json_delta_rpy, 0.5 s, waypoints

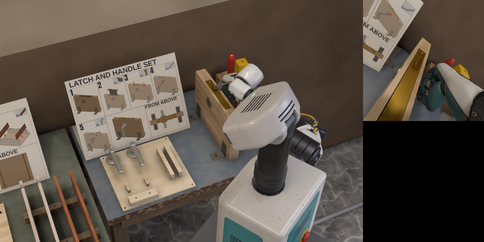R 462 -632 129, 5 -3 -100, 84 -54 6, 0, tips 18 35 106, 19 54 108, 7 45 63, -10 43 56, -22 41 51. Base. Camera -276 672 1498, 42 -57 -71, -81 -59 0

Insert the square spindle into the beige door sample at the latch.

{"arm": {"position": {"x": 0.7, "y": 1.8, "z": 0.1}, "thumb": {"thumb_x": 0.8, "thumb_y": 5.0, "thumb_z": -1.9}, "index": {"index_x": 0.6, "index_y": -5.9, "index_z": -3.4}, "middle": {"middle_x": 0.0, "middle_y": 0.1, "middle_z": 0.0}, "ring": {"ring_x": -0.4, "ring_y": -0.5, "ring_z": -0.5}, "little": {"little_x": 0.5, "little_y": -0.5, "little_z": 0.1}}, "base": {"forward": 0.1, "left": 0.1, "turn_left": 0.0}}
